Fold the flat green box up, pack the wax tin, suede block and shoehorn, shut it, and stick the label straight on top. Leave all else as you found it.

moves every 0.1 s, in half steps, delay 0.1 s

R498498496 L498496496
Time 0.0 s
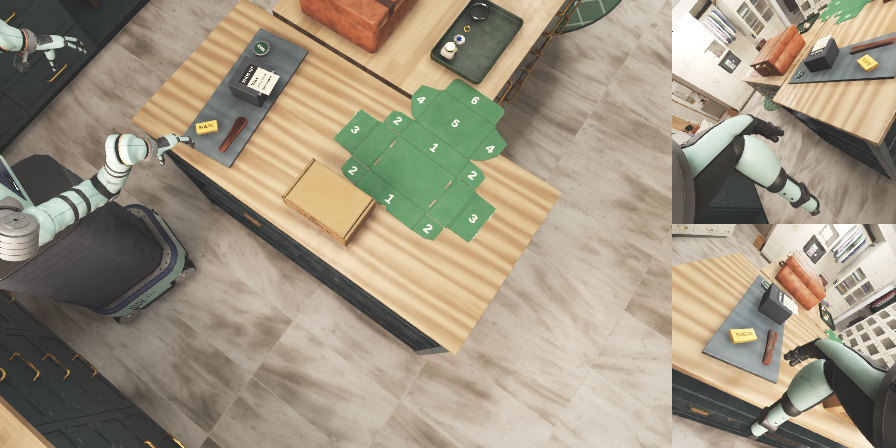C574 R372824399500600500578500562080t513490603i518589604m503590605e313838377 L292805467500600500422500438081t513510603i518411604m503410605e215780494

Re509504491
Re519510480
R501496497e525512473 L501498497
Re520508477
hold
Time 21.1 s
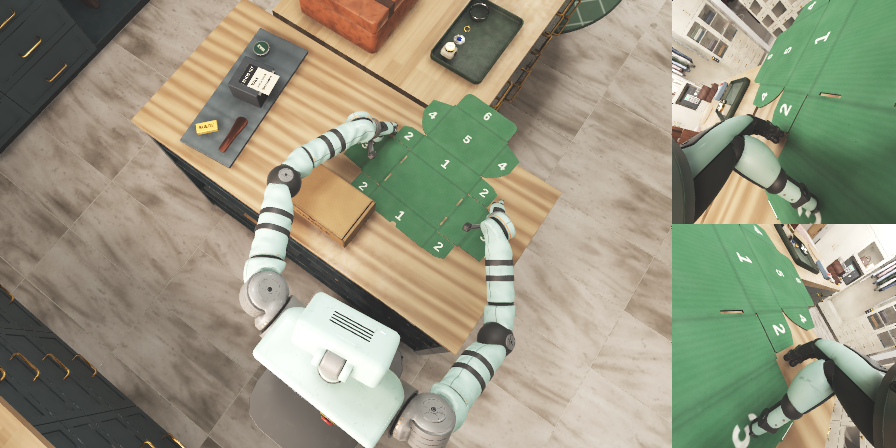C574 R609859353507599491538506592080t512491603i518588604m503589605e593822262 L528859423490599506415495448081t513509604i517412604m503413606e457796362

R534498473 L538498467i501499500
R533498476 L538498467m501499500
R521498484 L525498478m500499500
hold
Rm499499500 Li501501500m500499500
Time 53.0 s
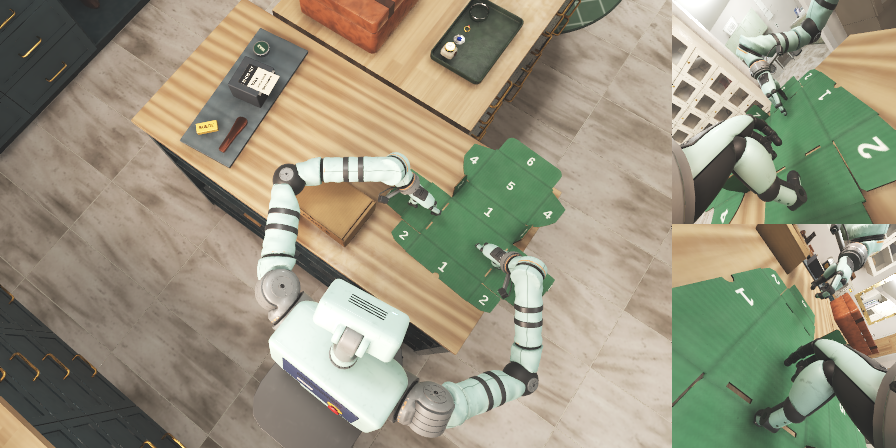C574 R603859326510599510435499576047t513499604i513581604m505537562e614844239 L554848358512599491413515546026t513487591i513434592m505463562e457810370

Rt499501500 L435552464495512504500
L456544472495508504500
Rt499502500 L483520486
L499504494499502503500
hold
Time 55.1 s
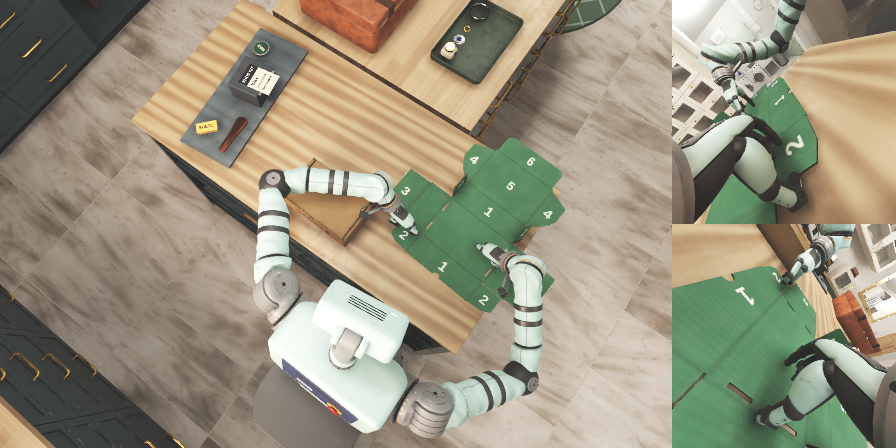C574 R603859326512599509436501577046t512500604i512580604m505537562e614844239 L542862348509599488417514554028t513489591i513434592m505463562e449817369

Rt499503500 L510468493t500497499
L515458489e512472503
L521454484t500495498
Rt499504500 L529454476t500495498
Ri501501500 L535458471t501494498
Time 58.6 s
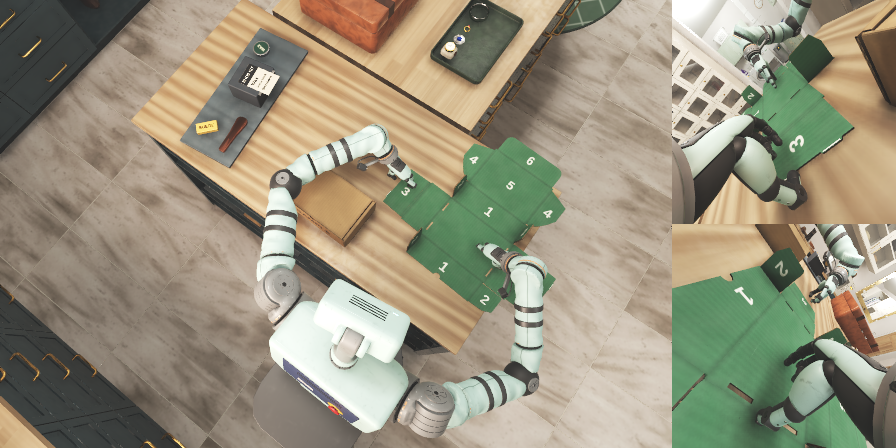C574 R604859326511599509436500577045t511501604i513581605m505537562e614844239 L542859385512599492417514554026t514487590i514434592m505463562e456818369

L502502499
Ri503495500 L503516497
Ri502495500 L506526493500498500500
Rt501507501 L512518488
L519504483
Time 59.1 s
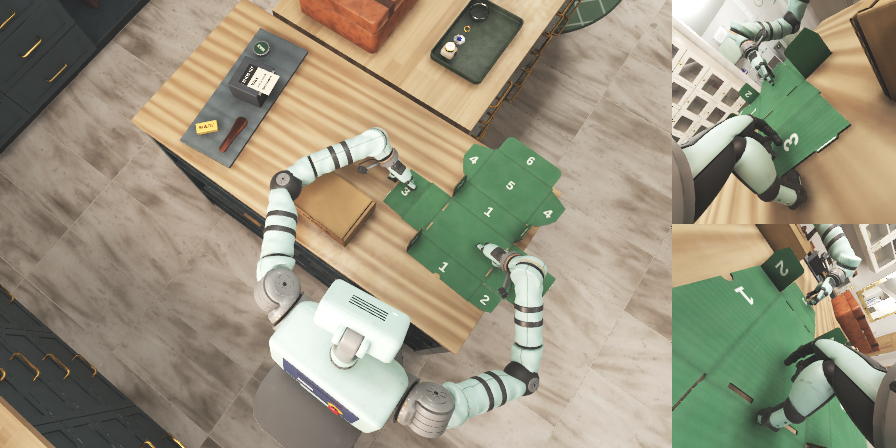C574 R604859326512599509436501577046t511501604i513581604m505537562e614844239 L542862384512599492417514554026t514487590i514434592m505463562e455820369

L514496487
L506492495t501500500
Ri502495502 L506480495
L508466494t501498500e503478503
L513458490t501497499
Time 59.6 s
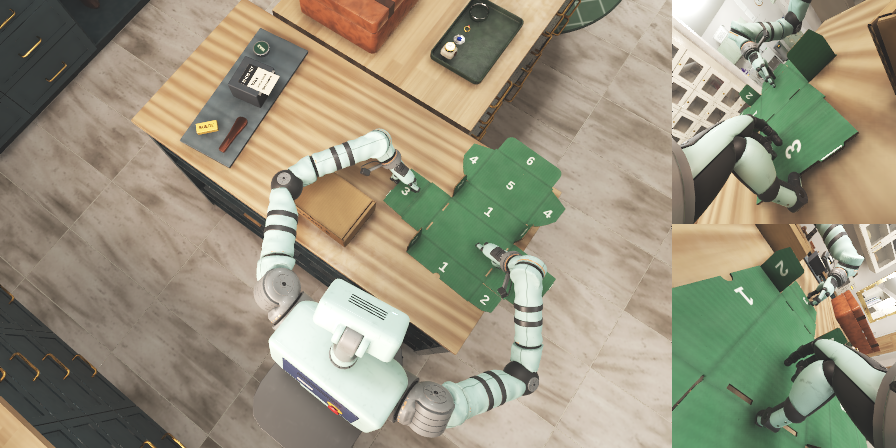C574 R604859326511599509436500577045t511500604i512580604m505537562e614844239 L544858382512599493417514554028t513489591i514434592m505463562e456817369

Rt501508500 L519454483
Rt501508500i503496501 L527454477t501496498
L535458471t501495498
L541466466t502495498
L544476462
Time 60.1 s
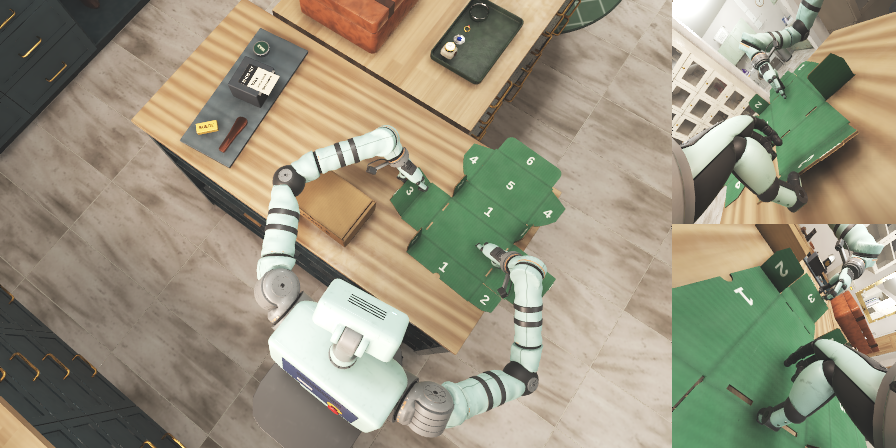C574 R603859326512599509436500577043t511503604i512580604m505537562e614844239 L550846377512599493417514554026t513487590i514434592m505463562e461811369

L546488461t502497499
Ri503496501 L546494461
L541504466
L537510470t501501501
L524510480t501502501
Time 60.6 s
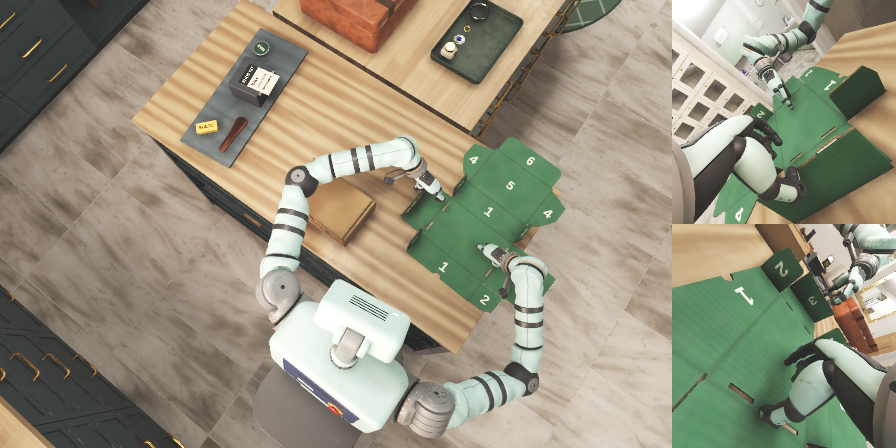C574 R604859326511599510436500577041t511505604i512581604m505537562e614844239 L561845368511599493417513554022t515484589i514434592m505463562e468810368

Rt501503501 L508504494t500503501
L484494514t499503501e486492502
Rt501502501 L462488533
L453498541t500503501
L451512542t500502501
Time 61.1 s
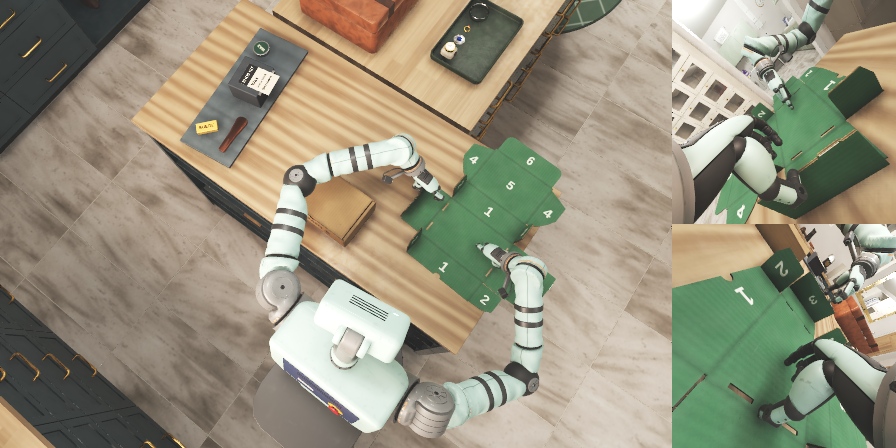C574 R604859326511599509436500577041t511505604i513581604m505537562e614844239 L557844371512599493417514554025t514487590i514434592m505463562e466809369

Rt500501500i503495502 L455524540t500502501
L459524536t499501501
Rt500501500 L469496523t499500500
Rt500500499 L479460507t500499500
Ri503495501 L499448478
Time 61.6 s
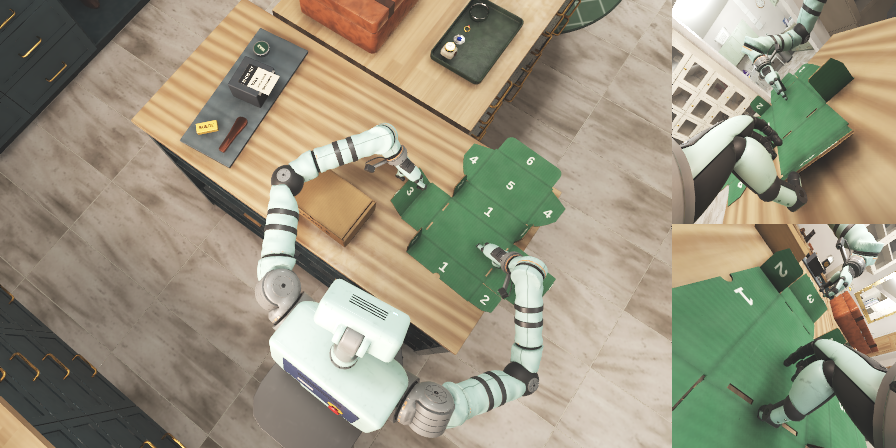C574 R604859326511599510436499577041t512505604i513580605m505537562e614844239 L547845380512599493417514554027t513488591i514434592m505463562e458812370

L518452452
Rt499499500i503495500 L524454443e508470498
R504520498494500496500 L525458445
L515474467
Rt500500501 L506492489
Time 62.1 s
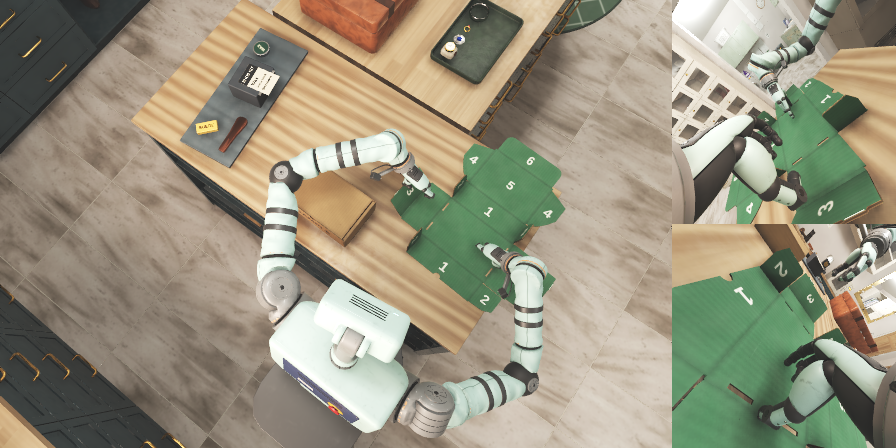C574 R604859326511599510436499577042t511504603i513580604m505537562e614844239 L551832367512599493417514554026t513487591i514434592m505463562e458803369

hold
hold
Ri503496501
Ri503496502 Lt500501503i499497505m500500504
Rt500499500 Lt502507510i500490511m499499518
Lt502515512i502482512m498481535
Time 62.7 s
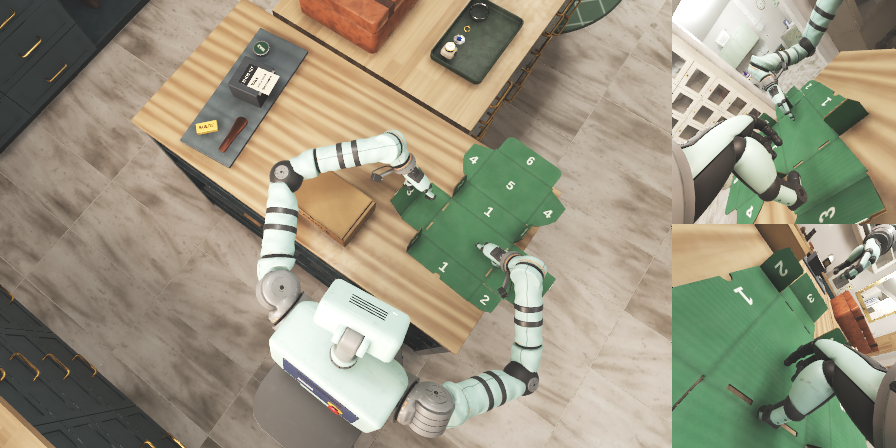C574 R604859326511599509436500577042t512504604i513580604m505537562e614844239 L551833367512599493417514554027t513488592i513434593m505463563e458803369

Ri503496501 Lt499520509i503481507m498454537
Rt499497500 Lt499515503i504489502m499455524
Lt499508500i503495500m500465508
Lt499504499m500483500
hold
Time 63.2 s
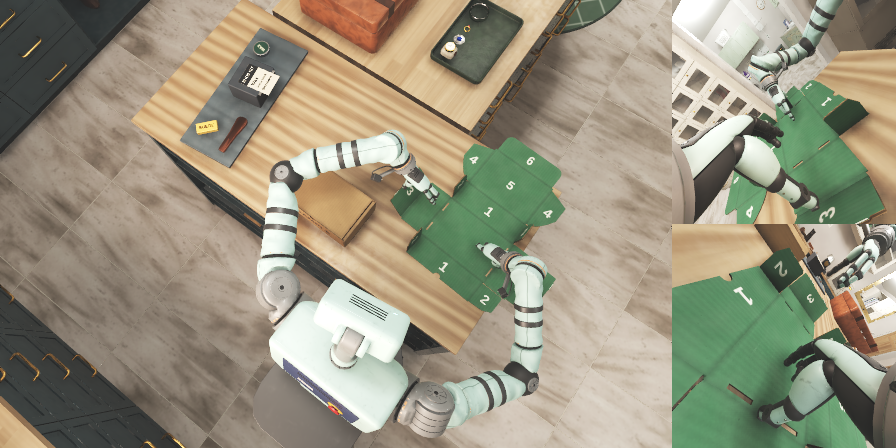C574 R604859326511599510436500577041t512504604i513580605m505537562e614844239 L551833367512599493417514554081t514509604i517411604m503418606e458803369

Rt499497499
R505514496t500495500i501496497 L506498495t500497501i500503501m500503500
R503484497t501494500i500492490 L529496467497502508500t500496501m500502500
R503450492497498499500i500488488 L553492438495506513500t500486503i500509502m500505500
R505436472503498507500i500491491 L562488423495508513500t500497501i500499500m500501500
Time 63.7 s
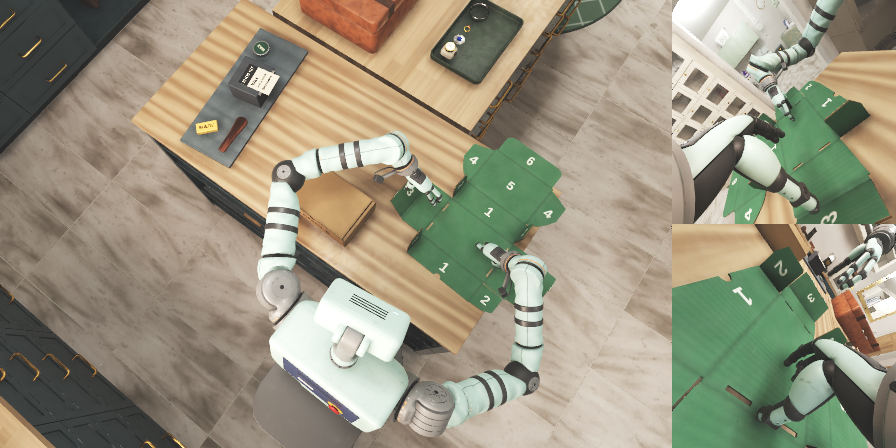C574 R604857326511599508436501577042t512500604i513573598m505537562e616840239 L555833362508599491417512555081t513507604i517415606m503413605e466802369

R504448452508498514500t501513498i500494502m500500499 L560488420493506514500t500502500i500497499m500501500
R504468441512498517500t500501497i499502499m500499500 L557496423493506514500e581486474
R506488440513496518500t500503493i500500498 L556510430494506511500
R507498442512496521500t500505488i500501496m500500501e489532443 L548532445497504508500
R506502445512498521500t500509489i500498498 L538552458498502505500
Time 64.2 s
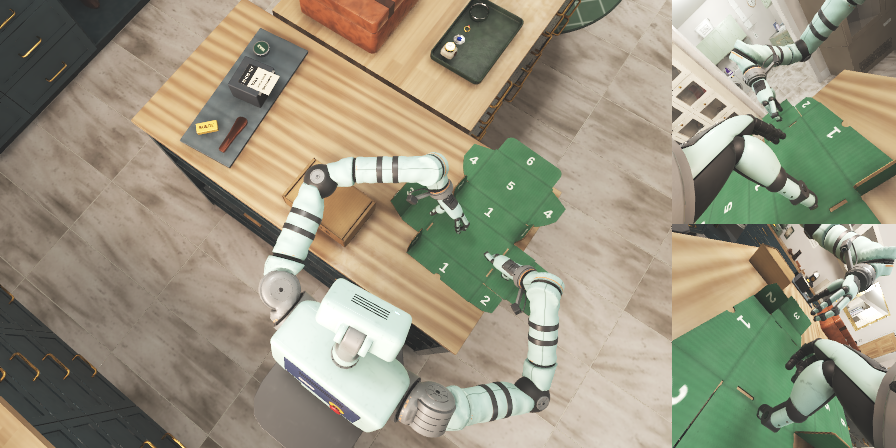C574 R605847312497598518435484575035t513504600i513568592m505536562e617842224 L572833342494599485420504560079t513507604i517416606m503414605e486800362

R503502444512498521500t500506498i501495498m500501500 L526564470
R504502441511496519500t500512500i502486496m500500498 L519570478
R504502441513496518500t500502498i500500501m501500500 L518574481
R503508444514498520500 L517570484
R503530453510498517500i499507502m500500501 L510552489
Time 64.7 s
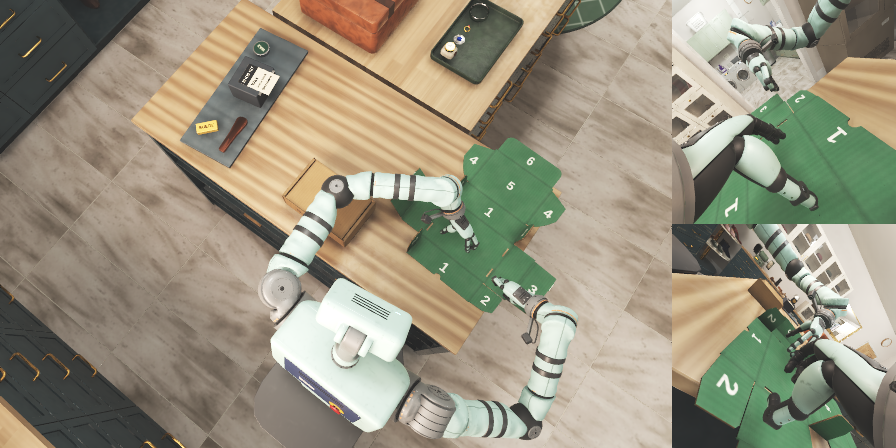C574 R606848298480594529438465570018t513517593i514559590m505537561e613848210 L579851335492598484420503560079t513507604i517416606m503414605e492809359

R499552465506498513500 L502532495
R497564484503498507500t500499500 L497524499
R495566498e469542505 L496520500
R495542502 L496518500
R499514503 L496518502
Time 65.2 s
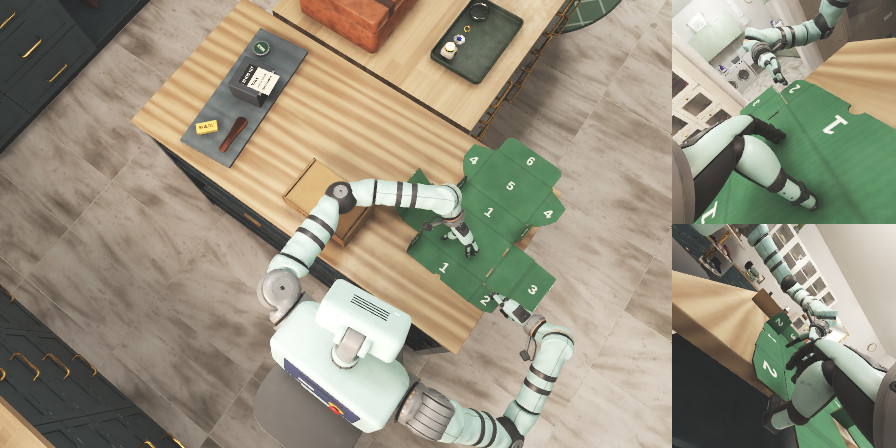C574 R606862291470589535441454567025t513513591i513566592m505537562e603859202 L581859333493599484420504560079t513507604i517416606m503415605e494815358

hold
Lt500499500
hold
Lm500499502
R499498503 Lt499498501
R500498504
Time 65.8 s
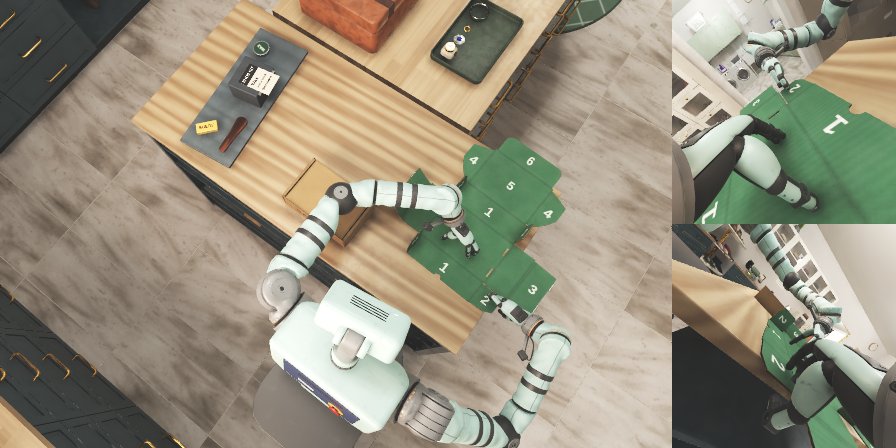C574 R606864291470589534441455567025t513513591i513566592m505537562e603860203 L581859334493599485420504560080t513508604i517416606m504415605e494815358

Lm499499502
hold
Lt499498500
hold
R495498504
R488496512 L496520500m499499501
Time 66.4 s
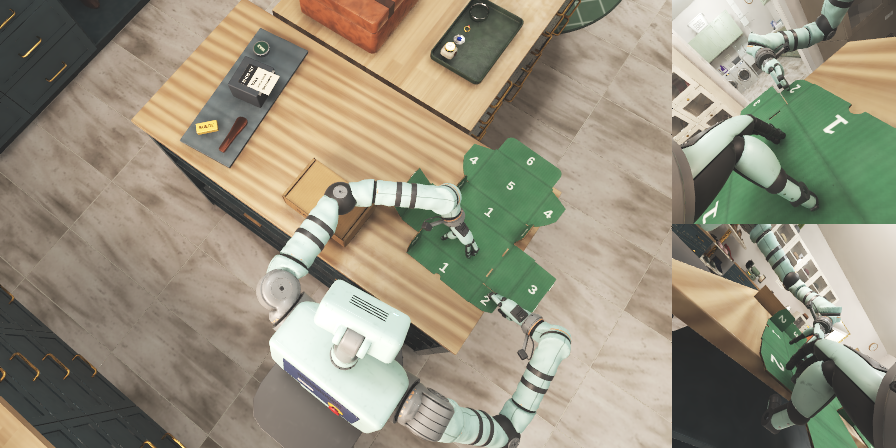C574 R606864291470589534441455567025t513513591i513566592m505537562e603860203 L581859334494599484420504560080t513508604i517416606m504415605e494815358

R480496518 Lt499497501
R479498521
R481490517496500495500 Lt499497500
R486474513485500487500 Lm498498501
R490462511478500481500 Lt499496500
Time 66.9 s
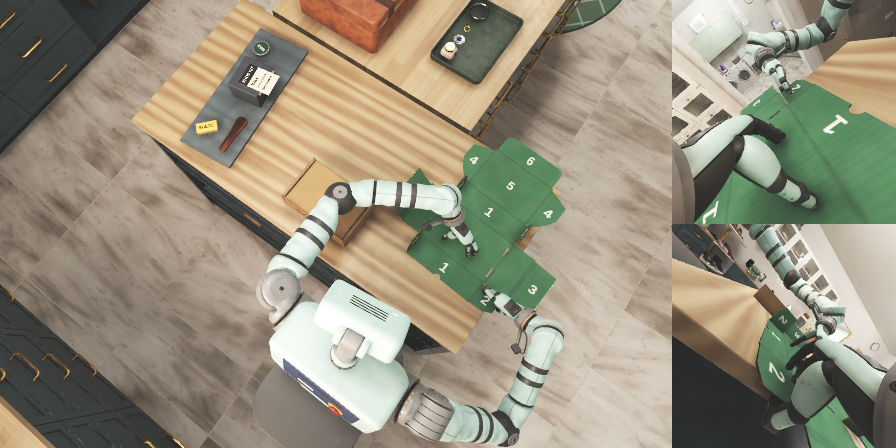C574 R602863295472590533440457568025t513513591i513566592m505537562e603860206 L581859334494599484420504560080t513507604i517416606m504415605e494815358

R488458512478500481500
R481458515482500484500 Lt499495501
R476458520486500489500
R470464527490500492500
R464470532492500493500e516476550 Lm498499501
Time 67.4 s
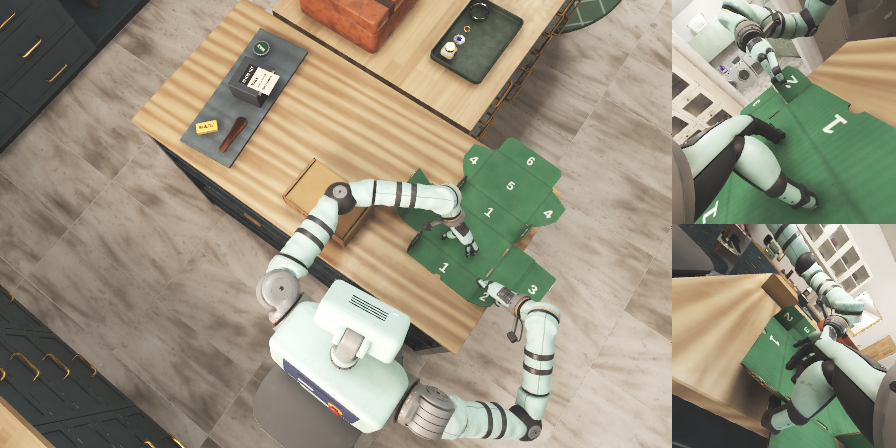C574 R597853299487598515435480574025t513513591i513566592m505537562e614846212 L581859334494599485420504560080t513507604i517416606m504414605e494815358

R463480534499500498500t500501499i500499499e506496546
R462494537511500510500t501505499i501495499m500500499e489530534
R463508534522500519500t500509498i501491497m500500497e470560520 Le504504498
R469522528526500523500t501516496i502486495 Lm499500501
R475532522525500521500t501511497i502491497m500500497
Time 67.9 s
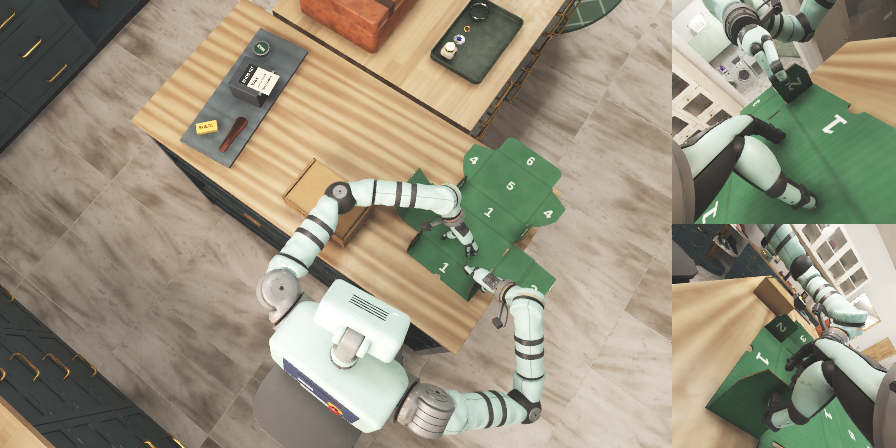C574 R586850309481595523437470572017t513518590i514559589m505537560e611853222 L581859334494599485420504560080t513507604i517415606m503414605e494814358

R480542518522500519500t501507499i501495500m500500497
R484538514515500513500t500492502i498508504m500500502
R493522508t500489503m500500504
R502492499497500497500t499485503i498510502
R512454492487500491500t499484502i499508501
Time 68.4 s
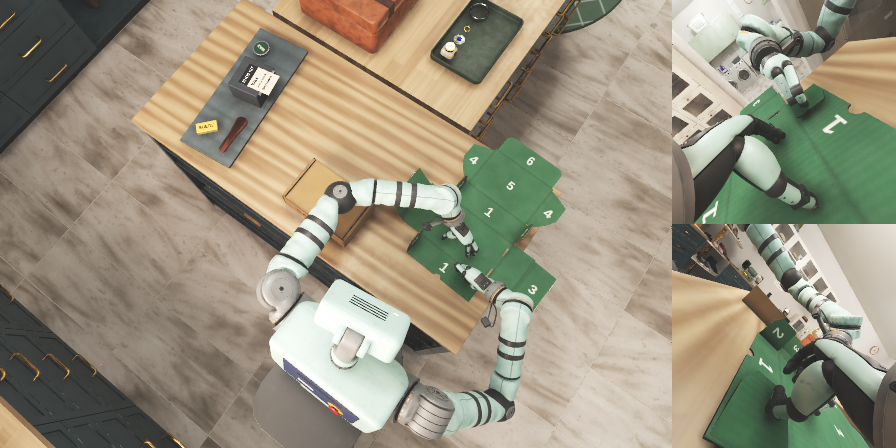C574 R581858313469588535441453566012t514523589i514558591m505536560e602864221 L581859334494599485420504560080t513507604i517415606m503414605e494814358

R517420490482500484500t499487501e563416522
R517406490477500480500t500495500e566394529
R528420485478500481500t500503500e552400518 Lt498495501
R559458471485500487500t501506499e531434486
R583488460492500493500t500505499e514466463
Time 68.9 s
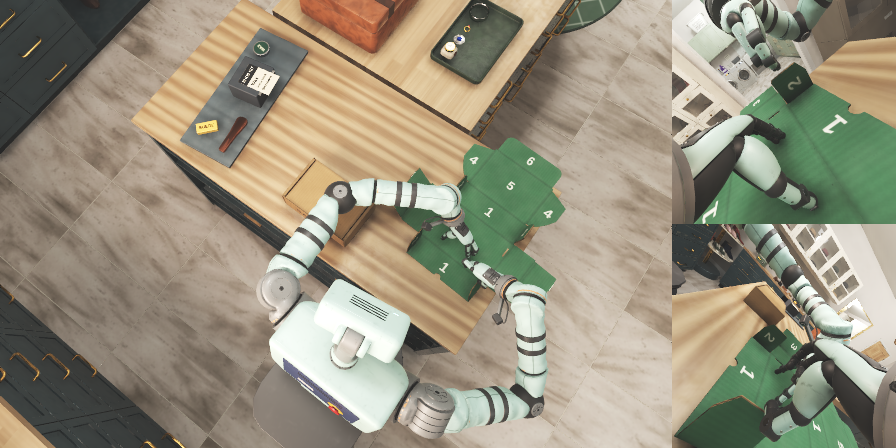C574 R587839310484597520436474573030t513508591i513566592m505537562e617842225 L581859334494599485420504560080t513507604i517415606m504414605e494814358

R591502458494500496500e508480459
R586506463e505486467 Lm499501501
R582510472501500502500e500496476
R574512479503500503500e498502486
R565514488507500506500
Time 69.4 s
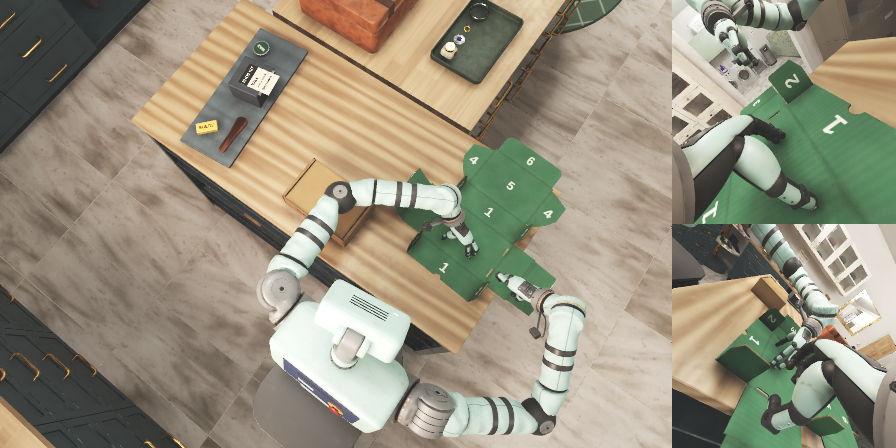C574 R612840298486598516435478573026t513513590i513566592m505537562e619836215 L581859334494599485420504560080t513508604i517415606m503414605e494814358

R559516495510500507500
R556518497510500508500
R554516497510500508500
R555514499510500508500
R553516500510500508500
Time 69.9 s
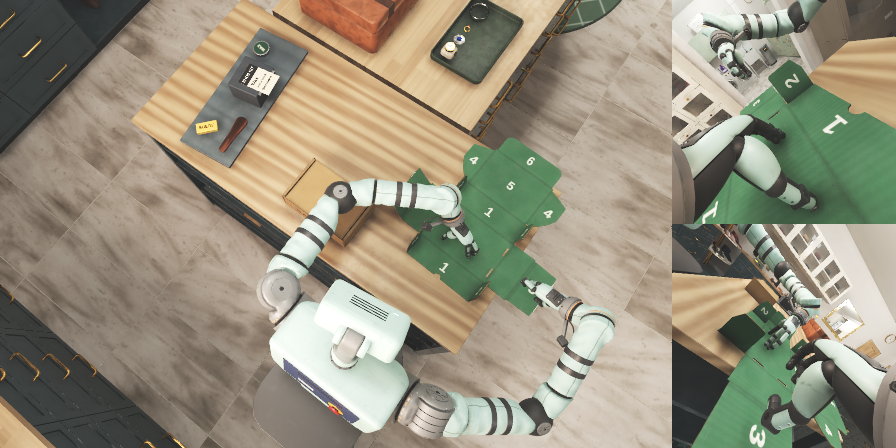C574 R627843297479595525437467571025t513513590i513566592m505537562e618839216 L581859334494599485420504560080t513508603i517415606m503414605e494814358

R553522500510502508500
R547532501510502508500
R534548502507500506500
R521562502503500503500
R506570504
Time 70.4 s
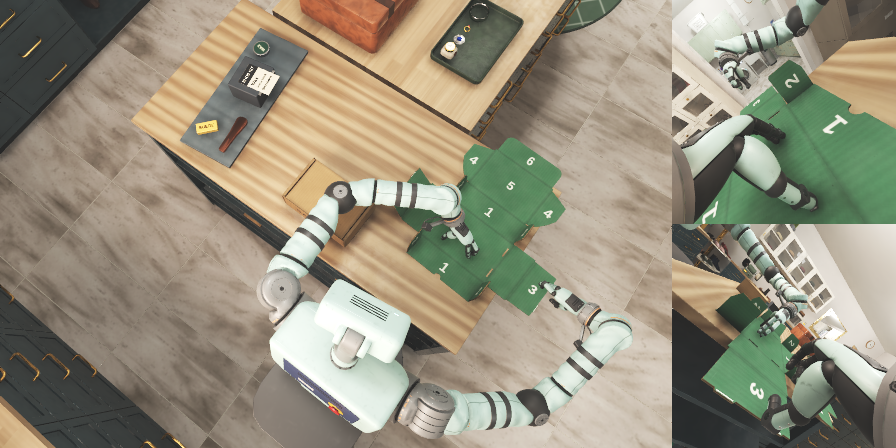C574 R640854297470589534441455567025t513513590i513566592m505537562e617843222 L581859334494599485420504560080t513508603i517415606m503414605e494814358

R498558505
R498528501
R500506500
hold
hold
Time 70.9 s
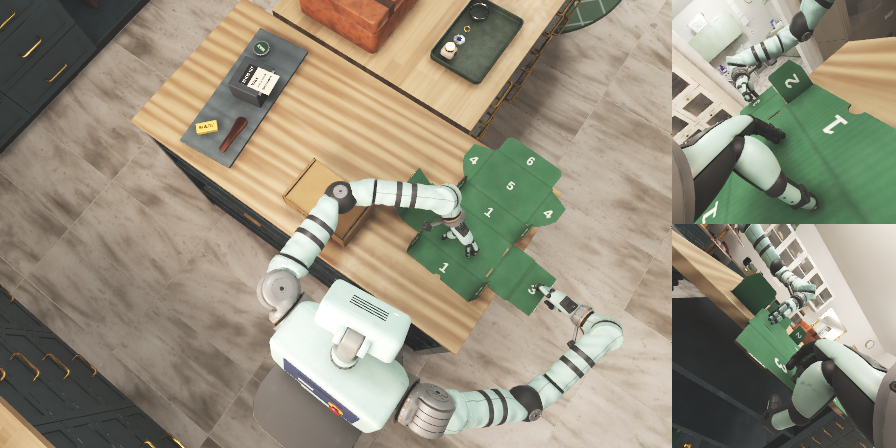C574 R641864297470589534441455567025t513513590i513566592m505537562e615846223 L581859334494599485420504560080t513508603i517415606m503414605e494814358

R487498510
R476496520
R473496523
R475494522
R484480514490500492500
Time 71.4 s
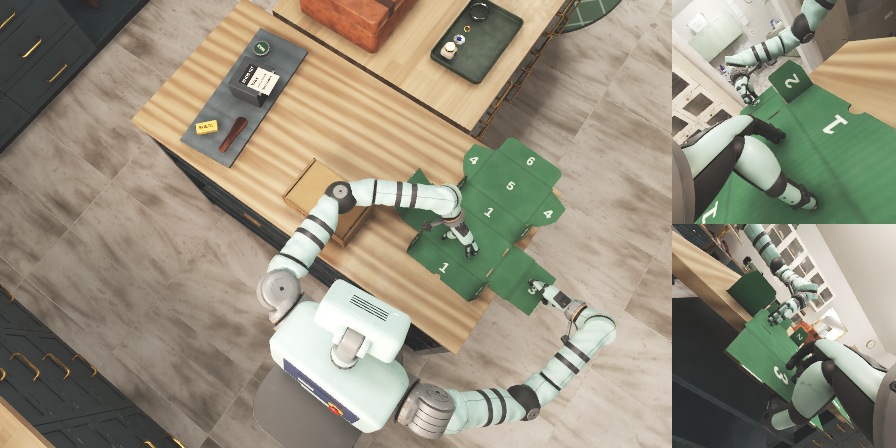C574 R636863301471589534441455567025t513513590i513566592m505537562e614848223 L581859334494599485420504560080t513508603i517415606m503414605e494814358

R493464508479500483500 Lm499500502
R491458509478500481500
R488458512481500482500
R483458516485500487500
R477458522490500492500
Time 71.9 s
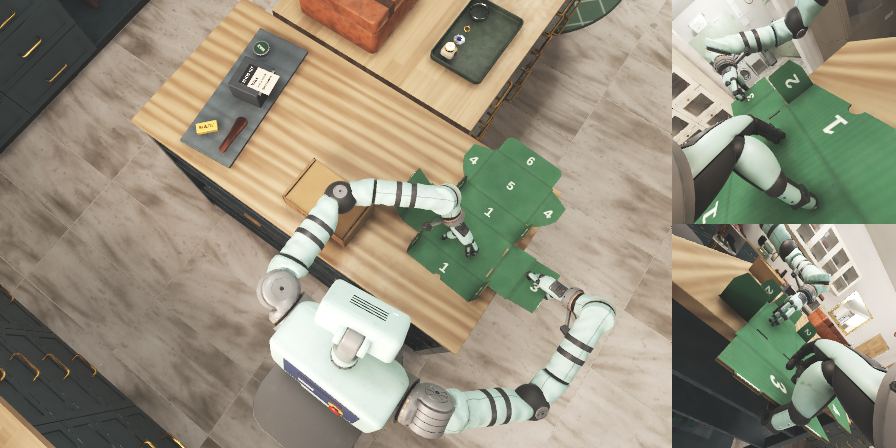C574 R633854304485597518436476573026t513513590i513566592m505537562e618840224 L581859334494599484420505559080t513508604i517415606m503414605e494814358

R470462527492500493500
R464470532493500494500
R460480534494500496500t501501500e498496529
R460488534497500497500
R461494535
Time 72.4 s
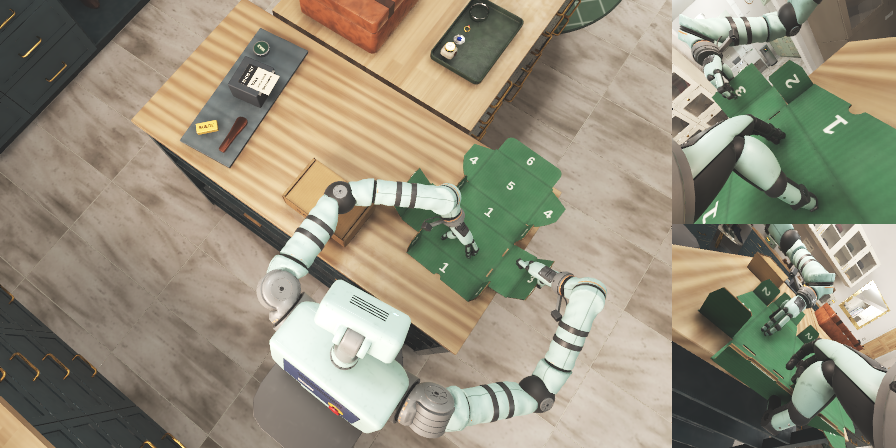C574 R624846312491599511435486574026t514512591i513566592m505537562e619835231 L581859334494599484420505559080t513508603i517415606m504415606e494814358

R466498531
R477502522t500502500 Lm499499501
R491502509
R516492486
R536480468
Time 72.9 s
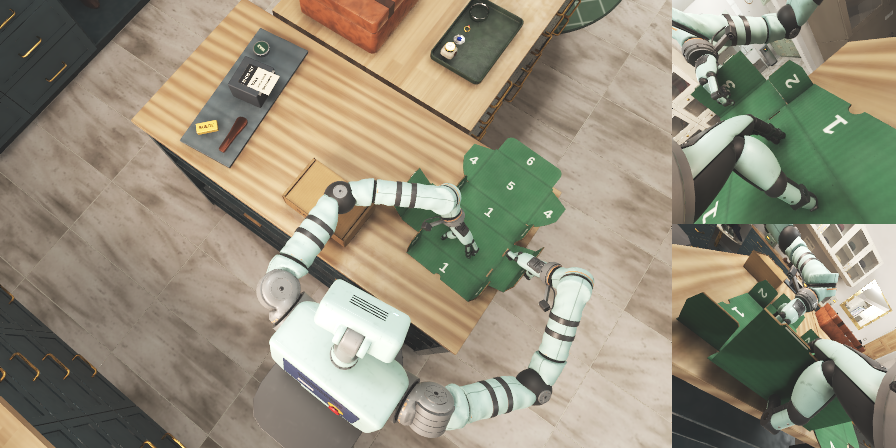C574 R620845314491599511435486574025t514513591i513566592m505537562e619835233 L581859334494599484420505559080t513507604i517415606m504414605e494814358

R538476458
R527472457
R494452468
R464440479
R469460490t499500500
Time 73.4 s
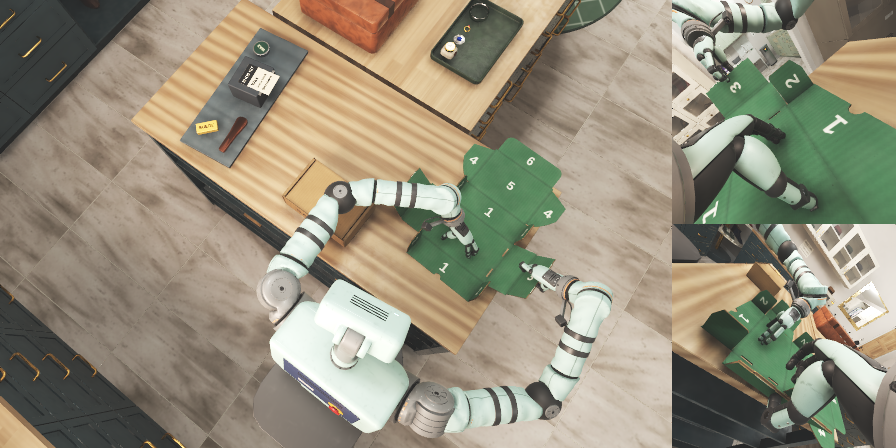C574 R622834305491599511435486574025t514514591i513566592m505537562e621828225 L581859334494599484420504559080t513508604i517415606m504414605e494814358

R488486499 Lm498500500
hold
Rt500500499
hold
hold
Lm499500502
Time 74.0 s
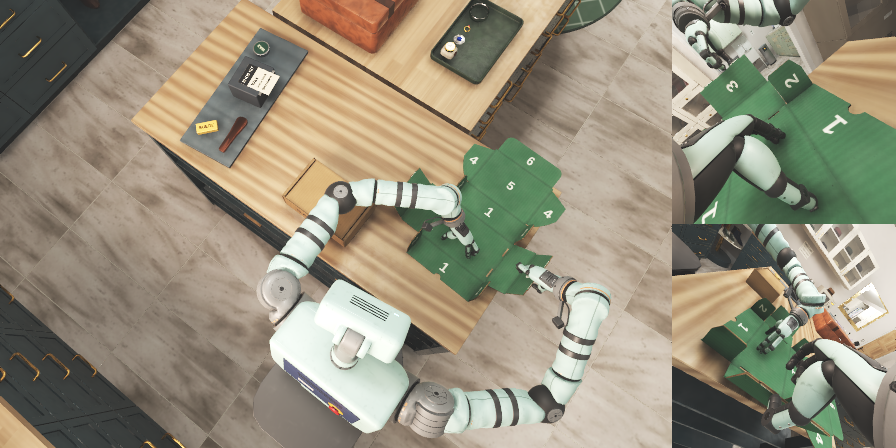C574 R621832304491599511435486574025t513513590i513566592m505537562e622827224 L581859333493599485420504560080t512508603i517415606m503414604e494814358

R501500502t501500500
hold
Rt502500500
Rt502500500
Rt502500500
Rt499500501i500501501m500500501 Lt499494501
Rt499497506i500506508m500501510
Rt498491512i502514513m499508527
